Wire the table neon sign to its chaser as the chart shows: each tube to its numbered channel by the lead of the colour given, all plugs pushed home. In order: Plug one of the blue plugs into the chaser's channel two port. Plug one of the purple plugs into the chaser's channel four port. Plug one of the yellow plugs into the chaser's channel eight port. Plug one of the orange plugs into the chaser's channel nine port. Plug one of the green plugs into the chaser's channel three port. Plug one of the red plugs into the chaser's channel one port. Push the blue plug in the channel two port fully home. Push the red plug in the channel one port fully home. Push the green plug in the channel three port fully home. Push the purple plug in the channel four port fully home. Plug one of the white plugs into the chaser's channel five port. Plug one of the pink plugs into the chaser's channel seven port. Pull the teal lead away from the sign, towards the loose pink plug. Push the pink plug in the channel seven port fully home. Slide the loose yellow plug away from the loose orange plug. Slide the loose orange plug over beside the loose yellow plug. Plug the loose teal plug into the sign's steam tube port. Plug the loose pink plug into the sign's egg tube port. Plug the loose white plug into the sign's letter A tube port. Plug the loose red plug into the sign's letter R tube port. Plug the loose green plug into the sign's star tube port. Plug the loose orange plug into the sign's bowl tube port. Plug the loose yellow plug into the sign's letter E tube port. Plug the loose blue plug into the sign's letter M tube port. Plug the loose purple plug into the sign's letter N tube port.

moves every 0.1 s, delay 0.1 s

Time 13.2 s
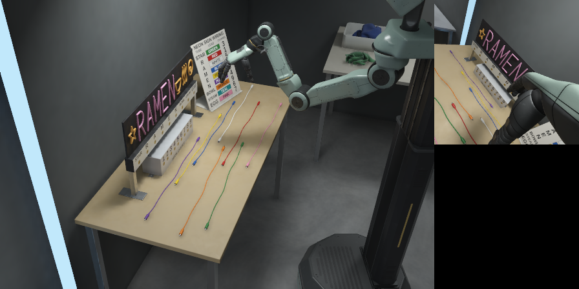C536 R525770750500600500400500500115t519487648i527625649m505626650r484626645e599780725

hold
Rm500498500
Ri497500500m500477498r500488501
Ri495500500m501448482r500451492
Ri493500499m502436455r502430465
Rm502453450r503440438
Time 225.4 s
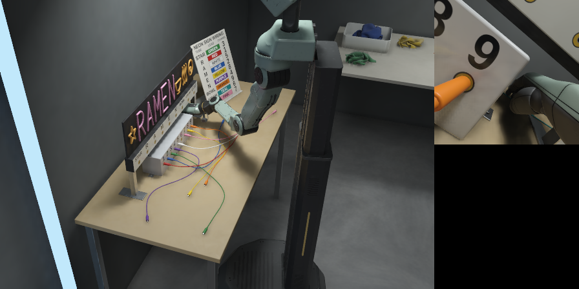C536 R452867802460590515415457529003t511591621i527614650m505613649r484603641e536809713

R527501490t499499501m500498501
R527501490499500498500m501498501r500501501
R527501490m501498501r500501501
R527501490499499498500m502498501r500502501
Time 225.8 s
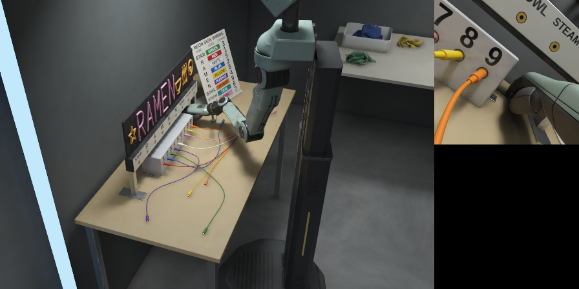C536 R464867798461591514414459530004t510590622i527613650m505614650r484605642e542813706

R527501490498499497500t500501500r500502501
R527501490t501501499r500502501
R527501490499500498500m499495500r500502501
R527500490499500498500m498496500r500502501
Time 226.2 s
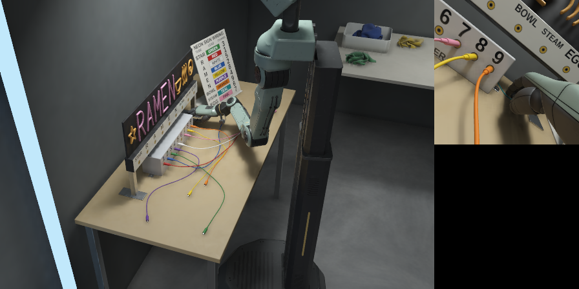C536 R476866794463592513413461530005t510590622i527614650m507615650r484607644e547816700

R525498491499500498500m497496500r500502500
R521494493499500498500t500501499m498497499r500503500
R517488494m499500499
R511487496499500499500m501502500
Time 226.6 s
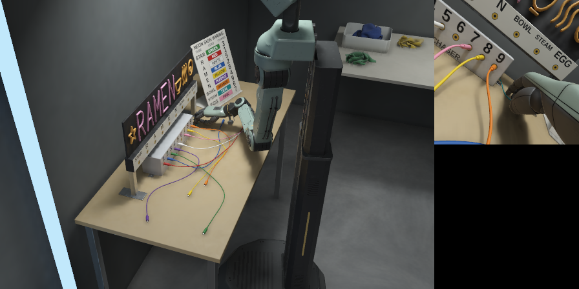C536 R487865790465593513412463530002t511591621i527614650m504611650r484610644e551818694

R506490498r500501501
R503495499m501502500
Rt500499500r500501501
Rt500499501r500502500
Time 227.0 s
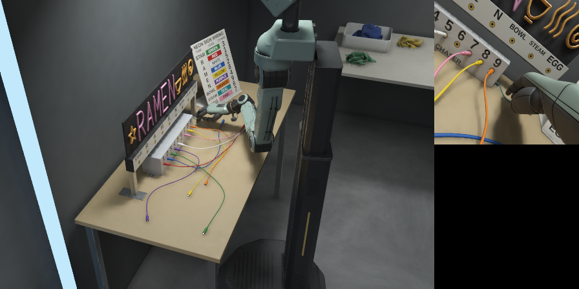C536 R490860789466593512412464531002t511592620i527614650m505613650r484612645e552818693

Rr500502500
Rt501489509i495497500m500482496r500483498
R500498500t504460521i492492500m502442461r502440469
R499496500t508436517i494489500m503443441r503438435
R498493502499500498500t509444499i497488495
